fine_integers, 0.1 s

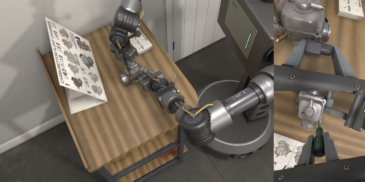R 595 -87 977, 0 0 -100, -64 77 0, 18. L 523 -86 834, 20 -79 -58, -97 -24 0, 50. Base. Camera 623 654 1989, -3 -50 -86, -96 26 -12
59513,-8710,97655,10621,-29548,-27,1779,52330,-8605,83364,18712,-14632,9683,5027,0,0,0

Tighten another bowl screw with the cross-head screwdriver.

59435,-8698,97435,10620,-29546,-28,148,52334,-8617,83353,18705,-14658,9717,4093,0,3,0
